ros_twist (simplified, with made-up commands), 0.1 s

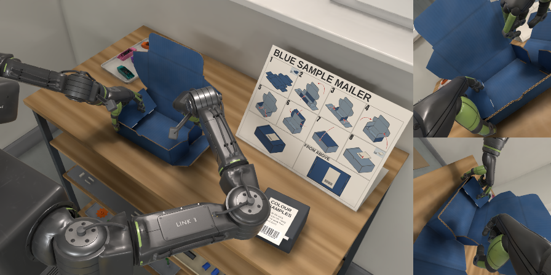R 568 -101 115, 39 -6 -92, 23 97 3, 12, tips 17 27 106, 18 64 107, 6 43 73, -10 40 65, -22 39 58. L 513 100 63, 8 -8 -99, -99 14 -9, 84, tips 15 3 124, 24 -96 125, 7 -96 125, -10 -41 66, -21 -39 60. Base. Camera -162 -612 999, 57 37 -73, 54 -84 0

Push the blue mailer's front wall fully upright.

right_twist: {linear: {x: 0.022, y: 0.017, z: -0.047}, angular: {x: -0.15, y: -0.12, z: -0.05}}
right_gripper: {position: 0.012}
right_thumb: {thumb_x: 0.000, thumb_y: -0.046, thumb_z: 0.017}
right_index: {index_x: -0.010, index_y: 0.054, index_z: 0.018}
right_middle: {middle_x: 0.003, middle_y: -0.001, middle_z: 0.024}
right_ring: {ring_x: 0.000, ring_y: 0.000, ring_z: 0.029}
right_little: {little_x: -0.001, little_y: 0.005, little_z: 0.014}
left_twist: {linear: {x: 0.000, y: 0.000, z: 0.000}, angular: {x: 0.00, y: 0.00, z: 0.00}}
left_gripper: {position: 0.084}
left_thumb: {thumb_x: 0.000, thumb_y: 0.000, thumb_z: 0.000}
left_index: {index_x: 0.000, index_y: 0.000, index_z: 0.000}
left_middle: {middle_x: 0.000, middle_y: 0.000, middle_z: 0.000}
left_ring: {ring_x: 0.000, ring_y: 0.000, ring_z: 0.000}
left_little: {little_x: 0.000, little_y: 0.000, little_z: 0.000}
cmd_vel: {linear: {x: 0.000, y: 0.000}, angular: {z: 0.00}}
